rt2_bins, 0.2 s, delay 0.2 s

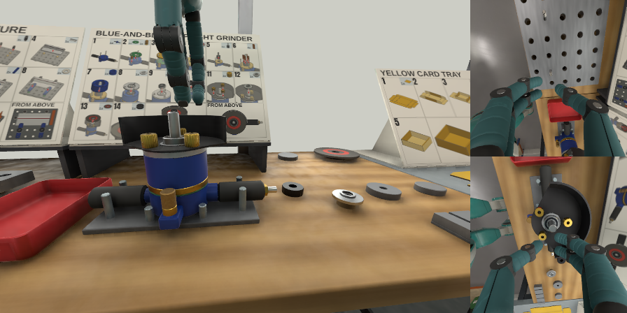R 414 26 169, 4 -3 -100, 100 -4 4, 18, tips 0 -18 146, 12 17 147, -12 17 146. L 373 452 194, 0 0 -100, 98 -17 0, 19, tips 0 19 145, 12 -18 146, -12 -18 147. Base. Head -6 16. Camera 190 -10 149, 96 -10 -27, -11 -99 0

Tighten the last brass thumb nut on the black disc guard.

0 124 126 122 130 127 90 219 128 128 128 128 128 128 128 128 128 128 128 128 128 128 128 216 128 128 128 128 128 128 128 128 128 128 128 128 128 128
